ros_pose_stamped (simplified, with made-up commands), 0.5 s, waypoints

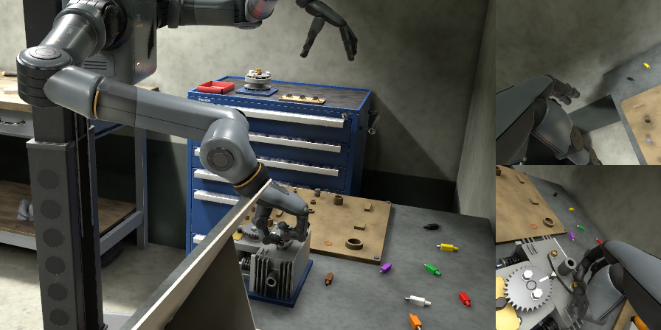R 524 -542 83, 4 3 -100, 96 26 5, 0, tips 17 36 107, 25 58 109, 6 44 75, -13 40 67. L 606 -12 363, 0 0 -100, -100 0 0, 96, tips 17 13 122, 29 -106 123, 6 -107 125, -18 -107 121. Base. Camera 523 -1417 522, -7 95 -32, 99 9 4
right_pose: {position: {x: 0.5244, y: -0.5417, z: 0.0830}, orientation: {x: 0.606, y: 0.795, z: 0.025, w: 0.006}}
right_gripper: {position: 0.0000}
right_thumb: {thumb_x: 0.0175, thumb_y: 0.0356, thumb_z: 0.1074}
right_index: {index_x: 0.0249, index_y: 0.0579, index_z: 0.1087}
right_middle: {middle_x: 0.0056, middle_y: 0.0441, middle_z: 0.0748}
right_ring: {ring_x: -0.0131, ring_y: 0.0402, ring_z: 0.0667}
left_pose: {position: {x: 0.6055, y: -0.0118, z: 0.3630}, orientation: {x: -0.707, y: 0.707, z: 0.000, w: 0.000}}
left_gripper: {position: 0.0960}
left_thumb: {thumb_x: 0.0169, thumb_y: 0.0126, thumb_z: 0.1220}
left_index: {index_x: 0.0291, index_y: -0.1060, index_z: 0.1235}
left_middle: {middle_x: 0.0056, middle_y: -0.1069, middle_z: 0.1246}
left_ring: {ring_x: -0.0180, ring_y: -0.1070, ring_z: 0.1210}
base: {forward: 0.0000, left: 0.0000, turn_left: 0.000}

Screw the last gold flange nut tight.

right_pose: {position: {x: 0.5259, y: -0.5404, z: 0.0817}, orientation: {x: 0.525, y: 0.850, z: 0.027, w: 0.004}}
right_thumb: {thumb_x: 0.0181, thumb_y: 0.0432, thumb_z: 0.1041}
right_index: {index_x: 0.0239, index_y: 0.0503, index_z: 0.1045}
right_middle: {middle_x: 0.0056, middle_y: 0.0441, middle_z: 0.0718}
right_ring: {ring_x: -0.0131, ring_y: 0.0402, ring_z: 0.0637}
left_pose: {position: {x: 0.6063, y: -0.0121, z: 0.3625}, orientation: {x: -0.707, y: 0.707, z: 0.000, w: 0.000}}
